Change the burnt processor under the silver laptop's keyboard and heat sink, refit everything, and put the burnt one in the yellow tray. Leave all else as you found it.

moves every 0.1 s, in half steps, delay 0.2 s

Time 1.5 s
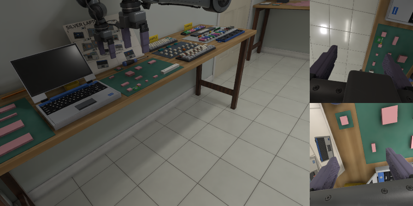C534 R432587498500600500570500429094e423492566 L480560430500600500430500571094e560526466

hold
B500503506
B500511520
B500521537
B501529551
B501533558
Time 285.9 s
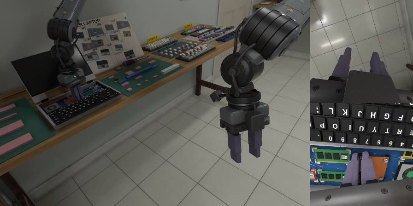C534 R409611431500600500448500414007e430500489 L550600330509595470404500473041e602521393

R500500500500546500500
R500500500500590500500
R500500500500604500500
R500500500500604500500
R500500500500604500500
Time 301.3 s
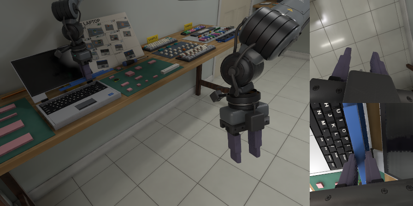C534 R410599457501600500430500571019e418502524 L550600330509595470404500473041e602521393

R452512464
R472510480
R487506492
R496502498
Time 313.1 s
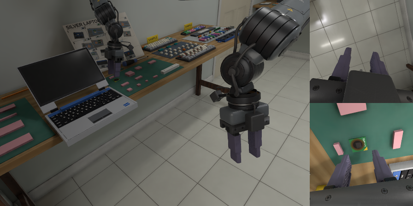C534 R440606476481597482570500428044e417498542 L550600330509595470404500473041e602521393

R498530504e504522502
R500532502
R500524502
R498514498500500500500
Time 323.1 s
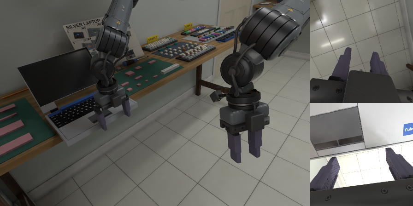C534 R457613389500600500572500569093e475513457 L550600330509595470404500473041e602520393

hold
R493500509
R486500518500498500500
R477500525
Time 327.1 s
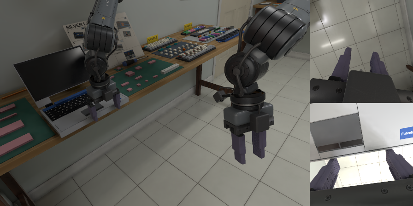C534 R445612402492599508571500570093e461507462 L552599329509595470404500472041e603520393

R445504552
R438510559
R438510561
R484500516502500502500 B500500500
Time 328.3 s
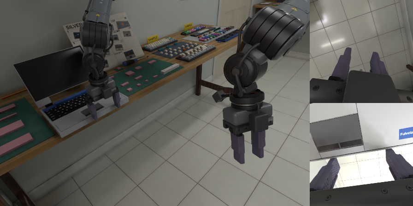C534 R446611402496600504571500570093e455506465 L551600329509595470404500472041e603520393

R489502511
R491502509504500502500
B501504500
B504516500
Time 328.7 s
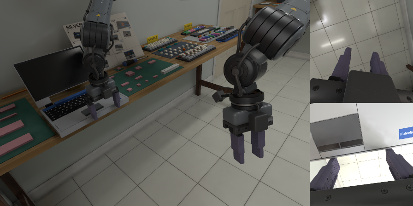C534 R446611402496600505571500570093e456506464 L551600329509595470404500472041e603520393

B509531500
B512542501
R509500491 B514548501
B513546501
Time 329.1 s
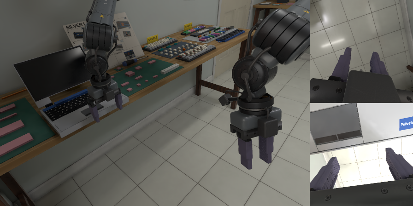C534 R450611397495600506571500570093e461506459 L557600324509595470404500472041e608521388

B511537500
B507523500
hold
hold
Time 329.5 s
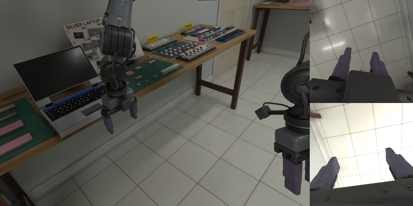C534 R465611382495600506571500570093e476506444 L572600308509595470404500472041e622520373

hold
hold
hold
hold
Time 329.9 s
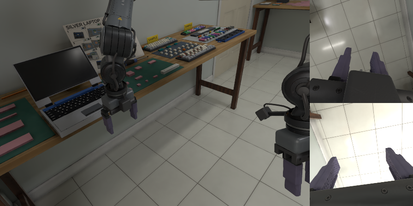C534 R464611383495600506571500570093e477506443 L571600309509595471404500472041e623521372

hold
hold
hold
R481508510504498519480
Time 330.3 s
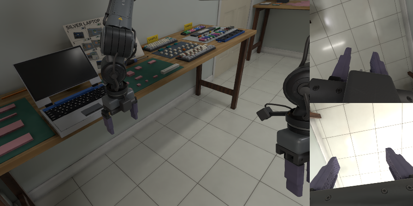C534 R465611382495600506571500570093e477506443 L571600309509595470404500472041e624520372

R461518521507496539460
R459522525510496546500
R459518525510494546460
R457516523510490548460
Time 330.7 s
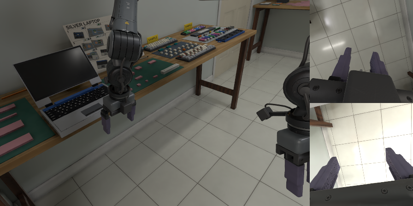C534 R459614385476597509569510572093e479507441 L571600308509595470404500472041e624520372

R455516522510488548460e543550493
R457516523513486544460e544562500
R459516525513486542460e546564504
R461512525511486538460e537556509
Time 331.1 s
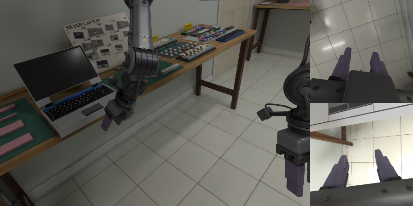C534 R449617390443581513556527578053e488515439 L572600308509595470404500472041e624520372

R462508525510488530460e521542511
R469504524506494517500e493518511
R479500520501498506500e472500511
R486498512500500502460e472494511
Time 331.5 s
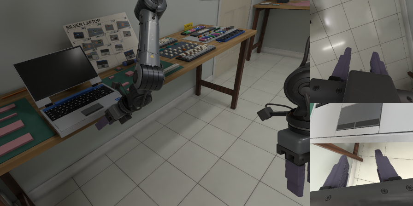C534 R441620395424563512541533585053e495526441 L572600308509595470404500472041e624520372

R495500505500500500464
hold
hold
hold
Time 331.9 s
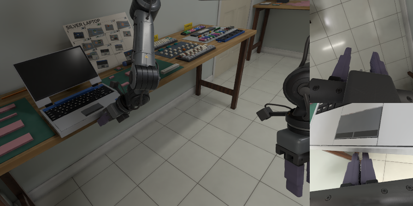C534 R439620398423562512540533585000e491526442 L571600308509595470404500472041e624521372

hold
R494492503
R489482509
R489478509
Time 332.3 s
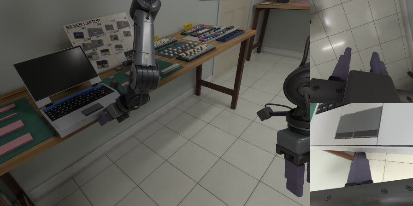C534 R439619398423562512540533585000e491526442 L572600308509595470404500472041e624521372

R489478511498502500500
R484484512491502491500
R480486514484500484500
R476488517480502483500
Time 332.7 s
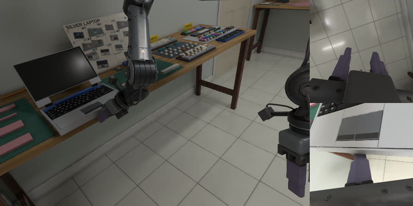C534 R438616399424565510541534585000e484522443 L572600308509595470404500472041e624521372

R478492517482502484500
R484496514489502491500
hold
hold
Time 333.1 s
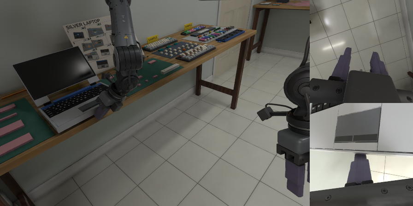C534 R435615401434575501546539580000e467513451 L572600308509595470404500472041e624521372

hold
R496498501
R498500500
R498502498
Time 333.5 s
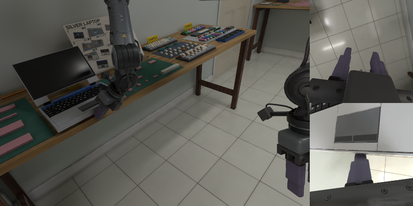C534 R435615401435576500546540579000e466512453 L572600308509595470404500472041e624521372

R501502496
R501502496
R500500498500500500500
R506496499493500493500
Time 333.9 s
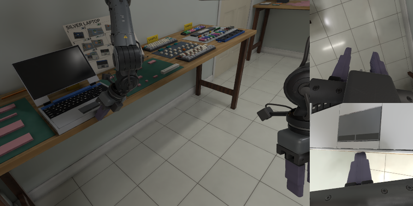C534 R436615400434575501546540579000e467513452 L572600308509595470404500472041e624521372

R510490499484500486500
R506484501478500481500
R500480502478500479500
R495486505486500486500
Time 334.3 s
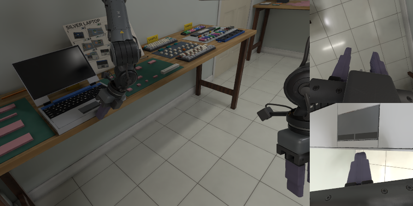C534 R437614400440580494549543576000e463510455 L572600308509595470404500472041e624521372

R491494511493500493500
R484500518
R472500527e486488518
R463500536
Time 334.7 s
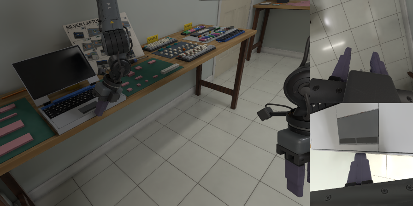C534 R437611401448584486554545571000e454505464 L572600308509595470404500472041e624521372

R461500539
R469502534
R477502523
R484502514
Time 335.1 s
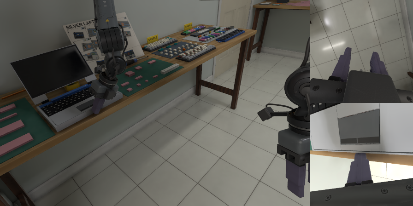C534 R432611406448584486554545571000e450503469 L572600308509595470404500472041e624520372

hold
R489502511
hold
R493500509504500502510
R504492499504500502509
R518480488502502502523
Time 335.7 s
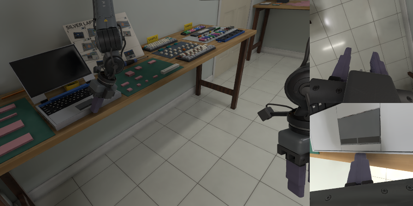C534 R431611407448584486554545571000e449503471 L572600308509595470404500472041e624520372

R530460484502502500500
R536444488504502497532
R530436500505502495500
R525432507505502495540e494458503
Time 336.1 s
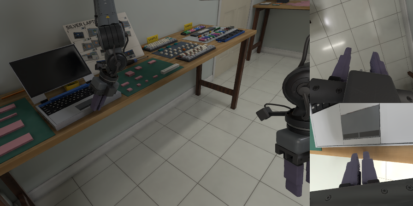C534 R435606405448584487554544572010e450501469 L571600309509595470404500472041e623520372

R525432511507502495538e496454499
R525432509507502495536e501450496
R521438507504504497500e507440491
R517450508504504497500e507448495
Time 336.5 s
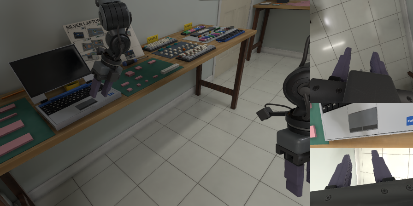C534 R441591406451587491556539573048e449492469 L571600309509595470404500472041e624520372

R511470505
hold
hold
hold
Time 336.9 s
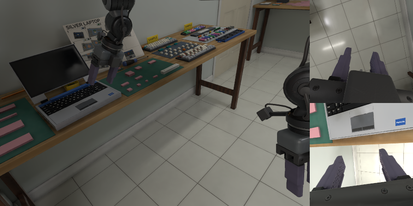C534 R445580408453588494559536572070e450483468 L571600308509595470404500472041e624520372

hold
hold
hold
hold
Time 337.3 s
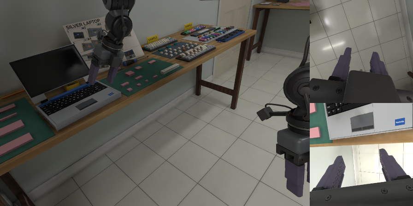C534 R445580408453588494559536573070e450483468 L572600308509595470404500472041e624520372

hold
hold
hold
hold
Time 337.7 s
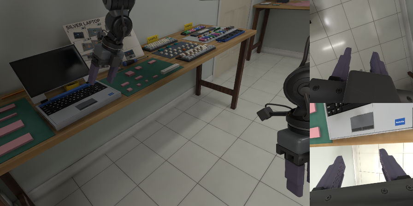C534 R445580407453588494559536573070e450483468 L572600308509595470404500472041e624520372

done
